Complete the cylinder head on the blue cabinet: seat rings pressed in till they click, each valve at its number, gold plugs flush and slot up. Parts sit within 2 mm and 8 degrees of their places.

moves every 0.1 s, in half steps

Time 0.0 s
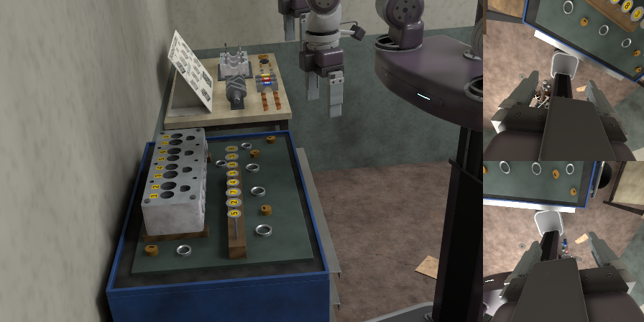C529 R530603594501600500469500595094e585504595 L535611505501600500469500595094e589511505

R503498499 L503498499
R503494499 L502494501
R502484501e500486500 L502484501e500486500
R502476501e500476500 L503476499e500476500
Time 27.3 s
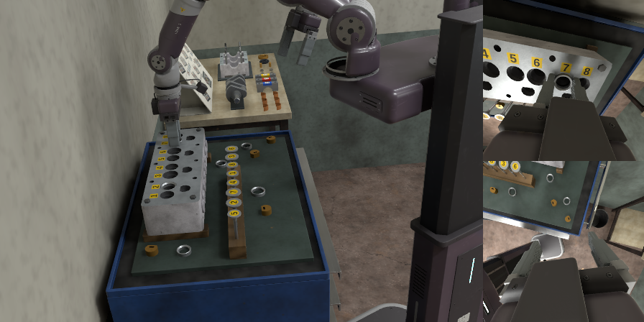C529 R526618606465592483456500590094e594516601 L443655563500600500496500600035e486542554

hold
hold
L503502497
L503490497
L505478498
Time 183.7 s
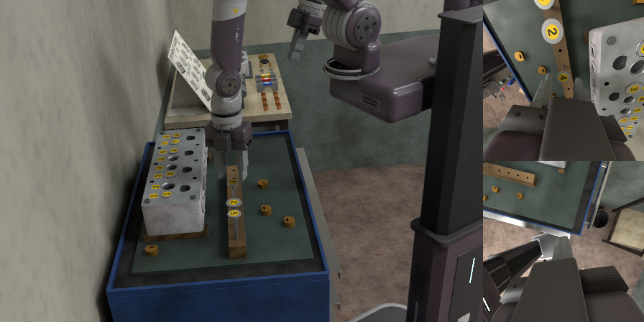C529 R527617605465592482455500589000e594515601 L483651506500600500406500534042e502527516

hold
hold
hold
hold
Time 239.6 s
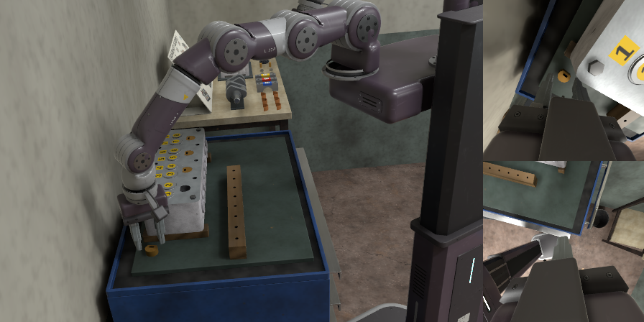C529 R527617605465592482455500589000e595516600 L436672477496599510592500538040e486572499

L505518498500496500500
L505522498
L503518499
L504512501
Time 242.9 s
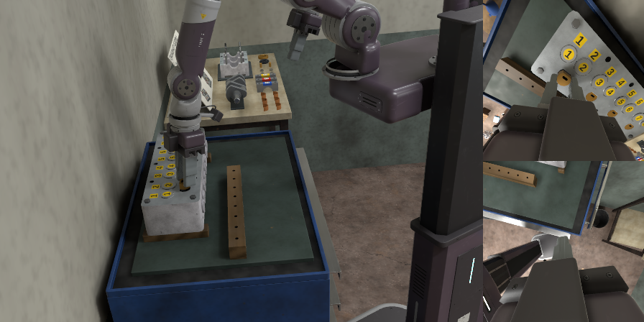C529 R526617605465592482455500589000e595516600 L457651504490599494447500585026e493531518

L502500501500496500500
L502504501500494500500
L502510501
L500514500
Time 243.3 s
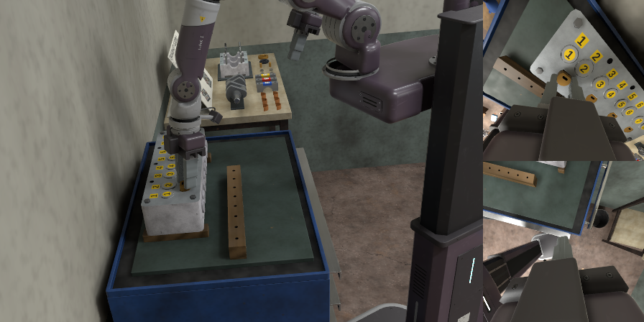C529 R527617605465592482455500589000e595516600 L457652504491599494444500583026e492533518

L500514500
L502514501
hold
hold
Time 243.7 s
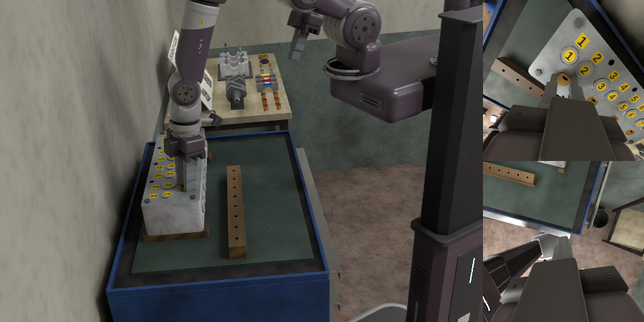C529 R527617605465592482455500589000e595516600 L457654504491599494444500583026e491534518

hold
L503508499500500500510
L503508499500500500507
hold
L504508499
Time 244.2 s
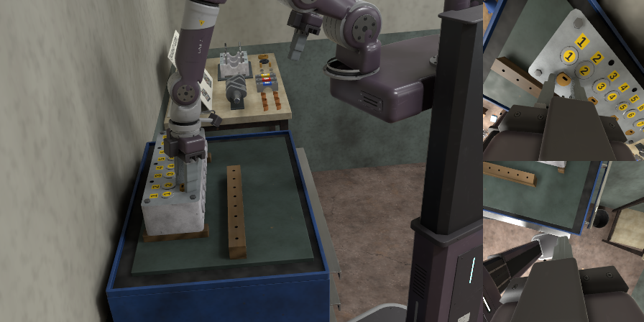C529 R527617605465592482455500589000e595516600 L456654504491599494444500583033e491534518

L504506501
L504492501
L504480499
L501478496502500494500
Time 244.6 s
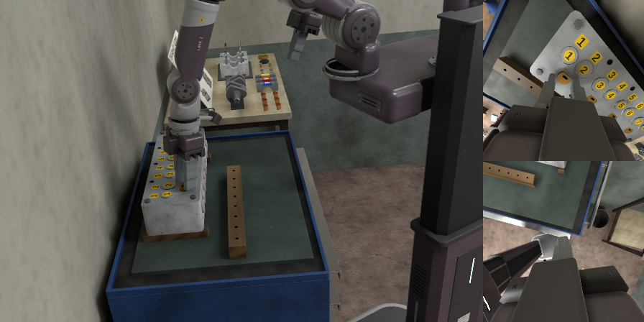C529 R526617605465592482455500589000e595516600 L457652503491599494444500583033e492533518

L499486496506500489467
L497496497508500488500
L497502497508500488500
L497510497
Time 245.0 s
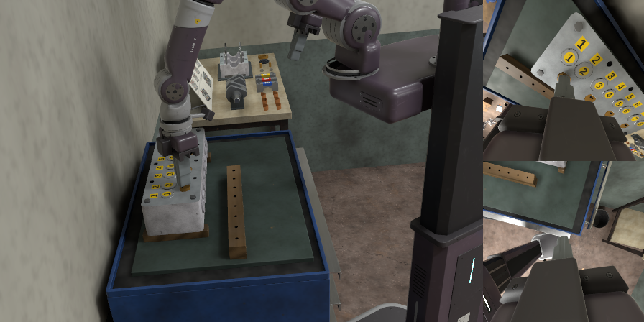C529 R527617605465592482455500589000e595516600 L455652503500600499444500583000e491535516

L501520498
L502524501
L504526501
L504522501
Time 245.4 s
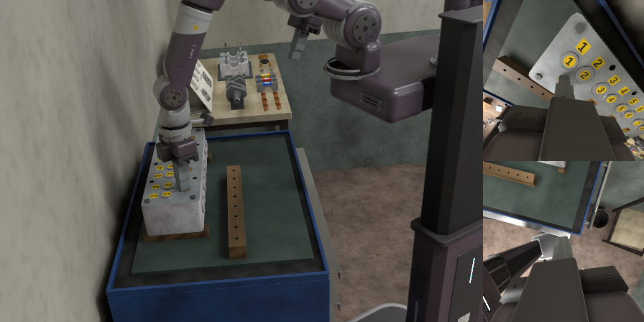C529 R527617605465592482455500589000e595516600 L455655502500600499444500583000e490538516

L504526501
L504528501
hold
hold
R496498499501500498540 L504518501
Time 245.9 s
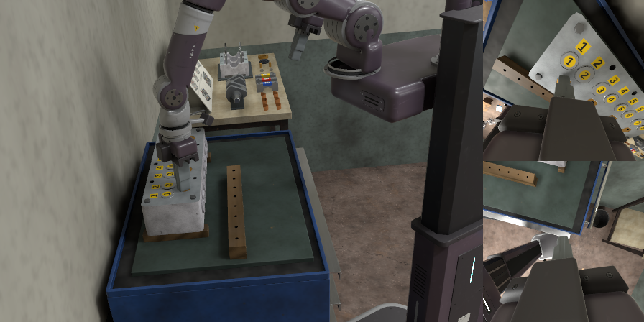C529 R527617605465592482455500589000e595516600 L455655502500600499444500583000e489538516

R496498499501500498540 L503504503
R498500499500500500540 L503478510500504500500
R502500501500500500540 L499448521500508500500
R508498503500500500540 L497420539499516502500
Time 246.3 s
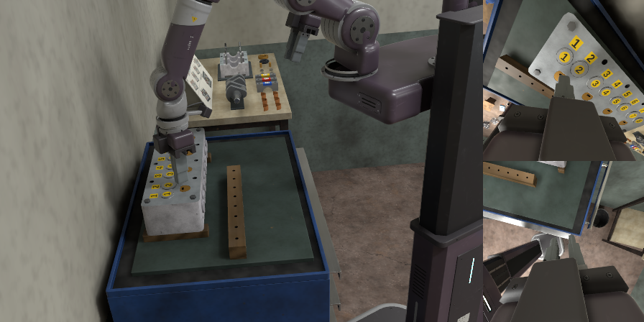C529 R526617605466592482455500589037e595516600 L454648505501600499448501585000e491534518

R509496503499500502540 L494412553500524500540
R506498502499500502540 L491414563500528500540
R502500501500500500532 L487418561500528500540
L487428555503526499540
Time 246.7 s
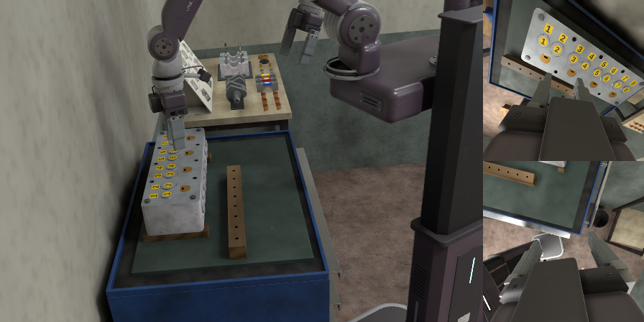C529 R527617605465592482455501590094e595516600 L452630518500600499466501594061e498522527

L488440547503522499540
L493456533500516500518
L497470520500508500500
R504498499 L502484511
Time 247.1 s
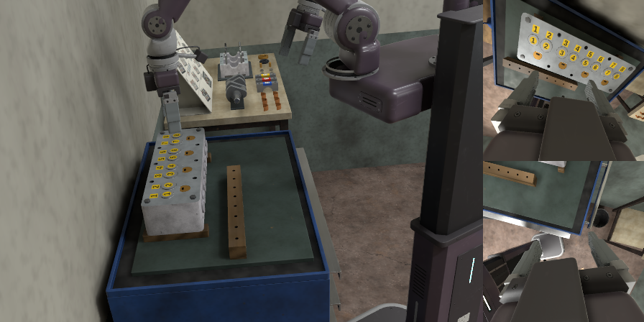C529 R526617605465592482455501589094e595516600 L450623524500600499475501597094e501518532

L503494503
hold
hold
hold
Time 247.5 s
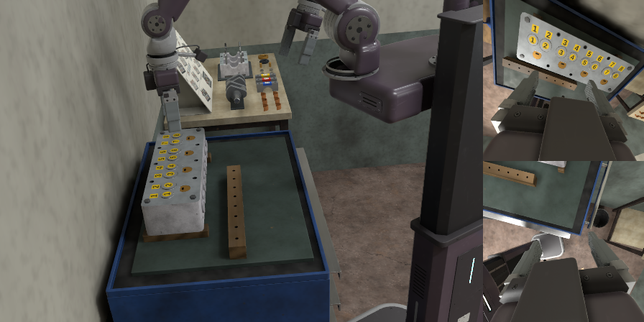C529 R526617605465592482455501589094e595516600 L450622524500600500475500597094e501518532

hold
hold
hold
hold
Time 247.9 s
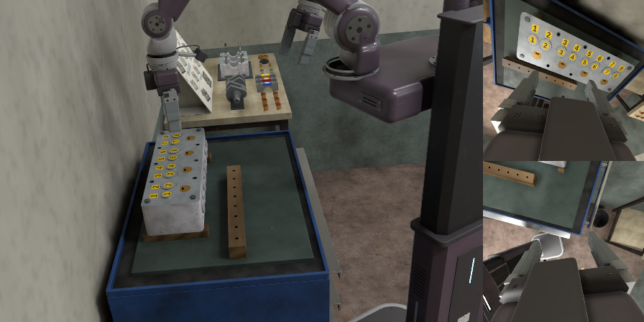C529 R527617605465592482455501589094e595516600 L450622524500600500475500597094e501518532

hold
hold
hold
hold
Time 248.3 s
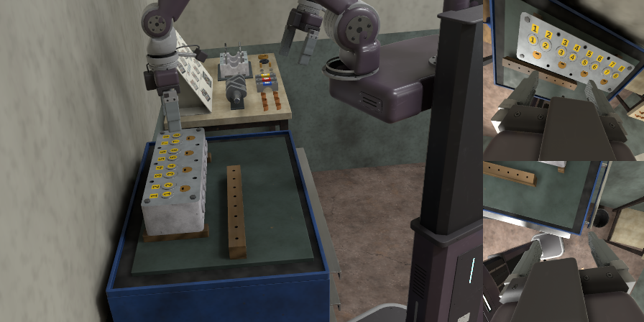C529 R526617605465592482455501589094e595516600 L450622524500600500475500597094e501518532

done
